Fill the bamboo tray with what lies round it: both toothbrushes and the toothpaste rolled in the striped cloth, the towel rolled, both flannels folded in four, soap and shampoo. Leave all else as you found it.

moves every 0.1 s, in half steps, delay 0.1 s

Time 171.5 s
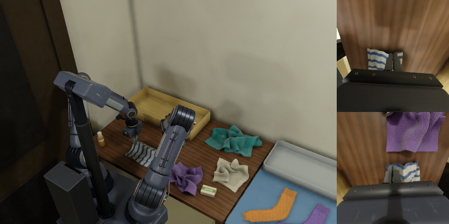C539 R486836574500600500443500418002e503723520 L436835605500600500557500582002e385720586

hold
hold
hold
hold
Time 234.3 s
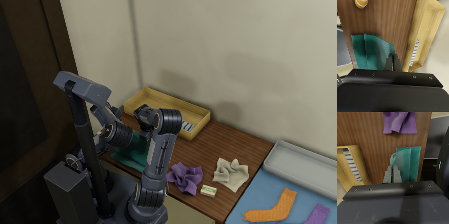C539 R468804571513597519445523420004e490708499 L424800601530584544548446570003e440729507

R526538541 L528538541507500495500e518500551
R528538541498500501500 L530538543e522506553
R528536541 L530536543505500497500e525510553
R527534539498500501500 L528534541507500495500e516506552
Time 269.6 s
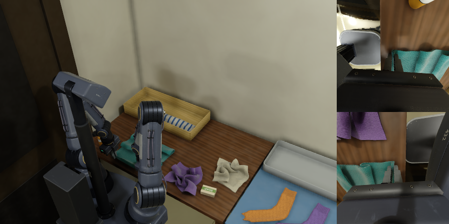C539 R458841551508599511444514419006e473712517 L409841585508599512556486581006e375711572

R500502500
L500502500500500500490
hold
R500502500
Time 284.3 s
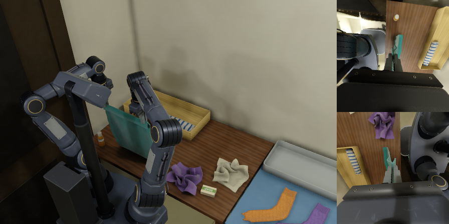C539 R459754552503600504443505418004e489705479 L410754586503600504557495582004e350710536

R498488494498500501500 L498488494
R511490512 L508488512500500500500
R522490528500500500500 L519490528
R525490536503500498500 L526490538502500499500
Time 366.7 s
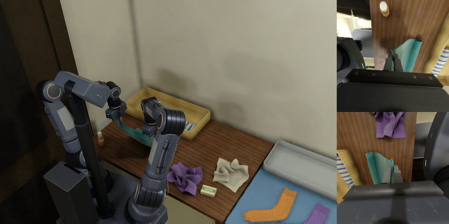C539 R470797568502600503443503418007e493709498 L421797601502600503557496582005e363708556

R532472543 L531472544503500498500
R531478542503500498500 L530478543
R531482542503500498500 L530482543503500498500
R530484540502500496500 L530484540503500498500
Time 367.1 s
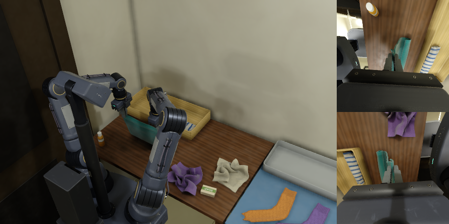C539 R477791578503600504443505418007e494710502 L428791611503600505557495582005e368709562

R523486533503500498500 L523486530503500498500
R514490520503500498500 L515490519503500498500
R508494509 L507494510
hold
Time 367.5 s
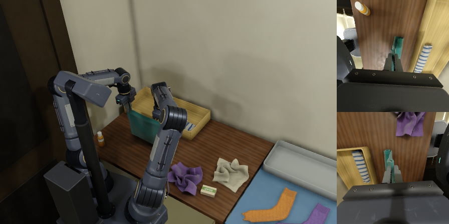C539 R482788585505600506443508418008e495712506 L433788618504600506557493582005e371710567

hold
hold
hold
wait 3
R503496505502500499500 L506494505
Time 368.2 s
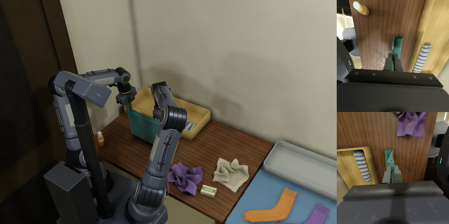C539 R482788585505600506443508418008e495712507 L433788619504600507556492582005e371710568

R508496512 L513490515502500499500
R514496520504500499500 L518488526503502498500
R518498526504500499500 L523488533505500497500
R523500530505500497500 L524496535506500498500
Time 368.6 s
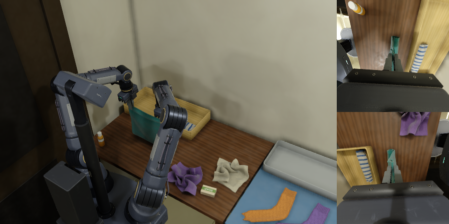C539 R484788589506600508443510418008e495713508 L436787623505600508557491582005e373711570

R524508532505500497500 L524506535506500498500
R526514533505500497500 L526516533505500497500
R527522535503500498500 L527520535505500497500
R527528535505500497500 L525528536505500497500
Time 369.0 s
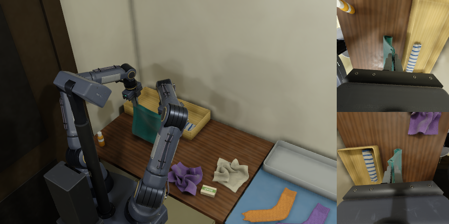C539 R489790596508599511444513418008e496715513 L442789631507599511556487582005e377713575

R525536536505500497500 L525536536505500497500
R524544535505500497500 L524544535505500497500
R527550535505500497500 L526550533505500497500
R527552535505500497500 L526554533505500497500
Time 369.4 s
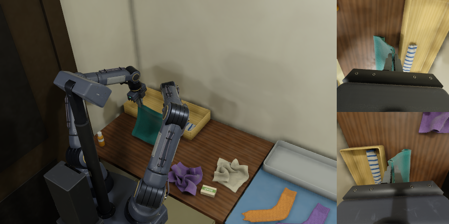C539 R494798604510599514444517419008e497719520 L447797639509599514556484581005e383717582

R526552533505500497500 L526554533505500497500
R525554536505500497500 L524556535505500497500
R529556538505500497500 L525556536507500495500
R530554540506500498500 L527558535507500495500
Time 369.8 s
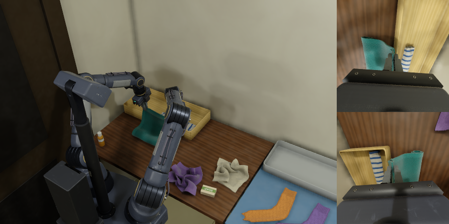C539 R500810612512598516444520419008e498725527 L452809646511598516556480581005e388722589

R528552537508500497500 L527554535505500497500
R522544528 L521546530505500497500
R515530521503500498500 L514532520
R507512510 L506514508
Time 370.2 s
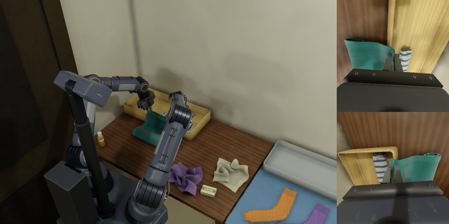C539 R505820619513597520445524420008e500733534 L457820653513597519555476580005e394729596

R503502501502500499500
hold
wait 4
R500498500500500500516 L499498498502500499519
hold
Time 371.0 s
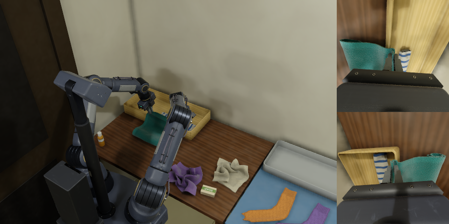C539 R506821620514597520445524420008e500734536 L457821654514597520555476580005e395730597

R498496501 L498496501
R498492501500500500523 L497492499501500502517
R495480496 L497482495498500501500
R493470490498500501500 L495470489498500501500
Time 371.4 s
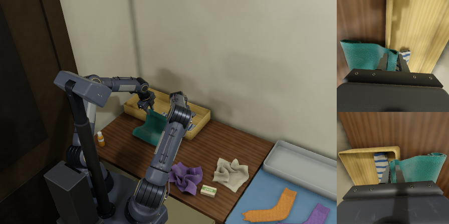C539 R506821621513597520445524420022e500735536 L457821655514597520555475580030e395730596

R491464484497500502500 L491464484497500502500
R489466481495500503529 L488466479495500503530
R483484473493500505500 L483484473493500505500
R477500467492500506500 L477500467492500506500
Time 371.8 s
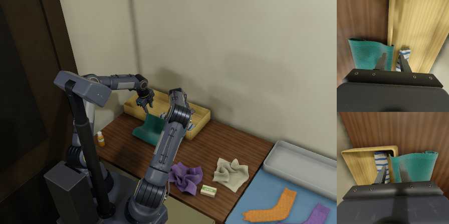C539 R504815618512598518445522420045e499732533 L456814652512598518555478580044e393727594

R472514459490500507500 L472514459490500507500
R467520450488500508500 L466520451488500508500
R464524445487500509500 L461524444487500509500
R463526443487500509500 L463526443487500509500
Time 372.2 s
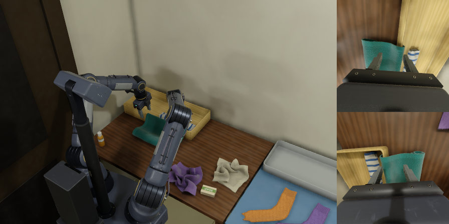C539 R498817611508599511444513418060e499730531 L450817644508599511556486581060e390725592

R464526447488500508500 L465526446487500509500
R468522454490500507500 L469522456490500507500
R476516465492500506500 L476516465492500506500
R485512474493500505500 L483512475
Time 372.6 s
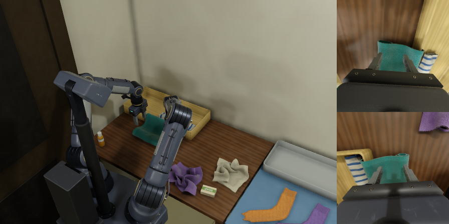C539 R491822600502600503443504418060e500728529 L443822634502600503557497582060e388724591

R494506487 L493504486
hold
L501498497
hold
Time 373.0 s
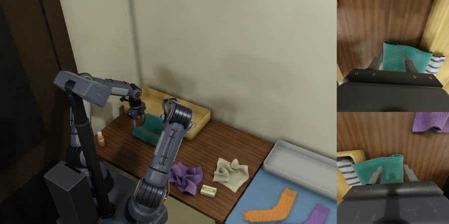C539 R489824597500600500443500418060e500728529 L441824630500600501557499582060e387723590

hold
hold
hold
hold
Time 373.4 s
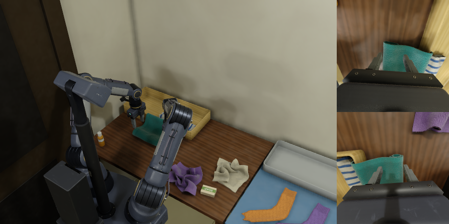C539 R489824597500600500443500418060e500728529 L441824631500600501557499582060e387723590

hold
hold
hold
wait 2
L499500498499500503506
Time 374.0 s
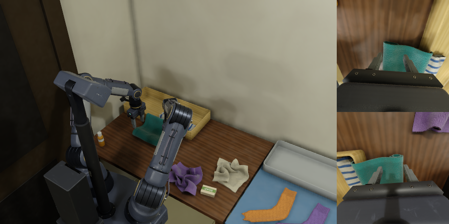C539 R489824597500600500443500418060e500728529 L441824631500600501557499582060e387723590

R498504497497500502500 L499504498496500505500
R497512495492500506500 L499510496492500506500
R495522493487500509500 L499520496487500509500
R495528493482500513500 L498530494480500514500
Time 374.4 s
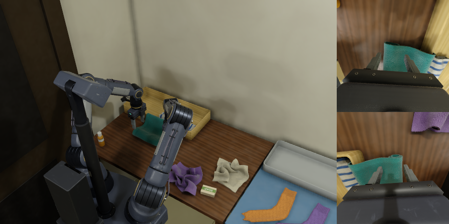C539 R489825597497600496443495418060e501729530 L440825630497600497557505582066e389725592

R494536492477500516500 L499536491477500516500
R493540490475500517500 L499538491475500517500
R493538490475500517500 L497536492475500517500
R493532490479500515500 L497534492477500516500
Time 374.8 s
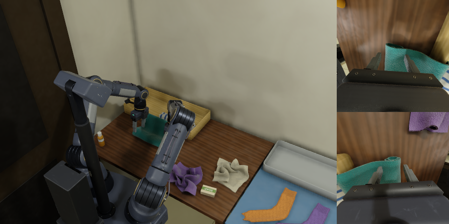C539 R488833595487597480445476420060e503738537 L440833629486597480555525580066e395733599

R494526492484500511500 L498526494484500511500
R497516495488500508500 L498516494488500508500
R498508497
hold
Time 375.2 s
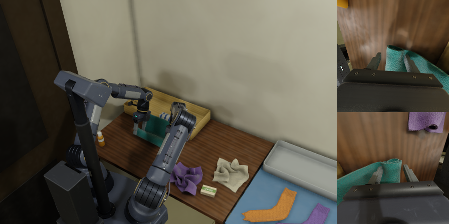C539 R487838595479593469447463424060e505747542 L440838629478593469553538576066e401741604

hold
R501500497500500500493 L499502498500500500490
hold
hold
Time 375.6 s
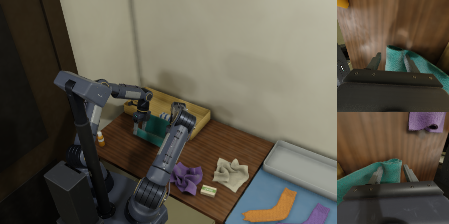C539 R487838595479593469447463424060e505748543 L440838629478593469553538576065e401742604

hold
hold
hold
hold
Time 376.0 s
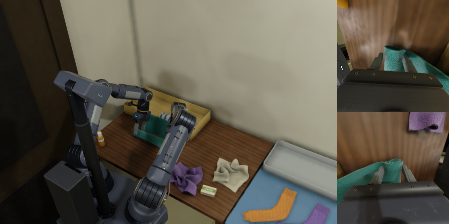C539 R487838595479593469447463424053e505748543 L440838629478593469553538576056e401742604

hold
hold
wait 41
R498500497500500500490 L499500496500500500490
L499502496
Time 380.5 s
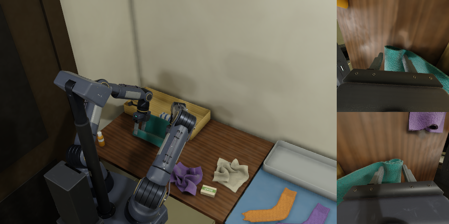C539 R487838595479593469447463424053e505748543 L440838629478593469553538576056e401742604

R499502496500500500490 L499504496501500502480
R499504496 L498504497
L498504497500500500473
R498504497500500500490 L498504497
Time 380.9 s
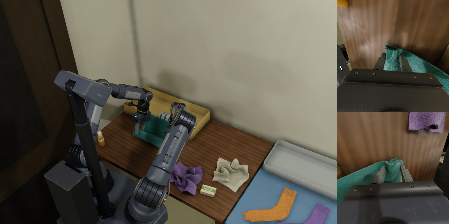C539 R487839594479593469447463424043e505748543 L440839628478593469553538576032e401742604

R498504497500500500490 L499504496500500500490
R499504496500500500490 L499504496500500500490
R499506496 L499504496500500500490
R499506496500500500490 L498504497500500500490
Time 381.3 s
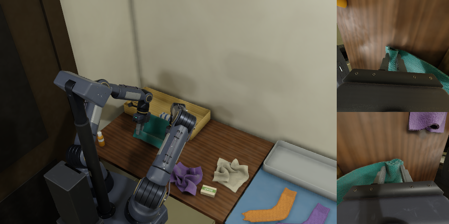C539 R486839594479593469447463424034e505748543 L440840628478593469553538576019e401742604

R499504496500500500490 L498504497500500500490
R499504496498500501490
R499502496498500501490
R501502497500500500490 L499504496500500500492
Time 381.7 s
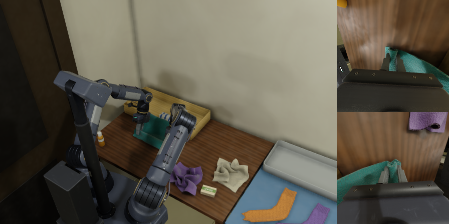C539 R486840594479593469447462424018e505748543 L440840628478593469553538576015e401742604

R501502497502500499491 L499504496500500500492
R502502499500500500492 L501504497500500500492
R502502499500500500493 L499504498
R502502499502500499493 L499504498500500500493
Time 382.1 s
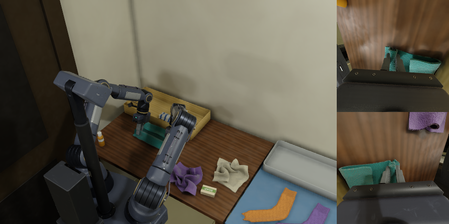C539 R486840594479592469448462424014e505748543 L440840628478592469553538576014e401743605

R502502499502500499493 L498504497502500499493
L498504497503500501493
hold
L499504498500500500500
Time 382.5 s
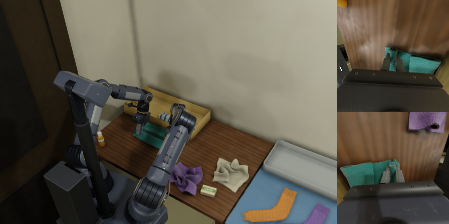C539 R486840594479593469448462424014e505749543 L440840628478593469553538576014e401742604

hold
hold
R501490497505500497500 L498492497503500498500
R501476497508500494500 L497476495508500494500
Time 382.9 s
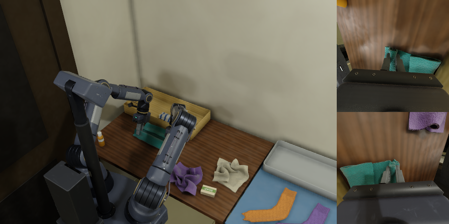C539 R486840594479593469448462424014e505749543 L440840628478592469553538576013e401743605

R501454494512500492500 L495454493513500491500
R500436493515500490500 L494436492516500489500
R496426491516500489500 L494426492518500487500
R495428489516500489500 L493428490516500489500
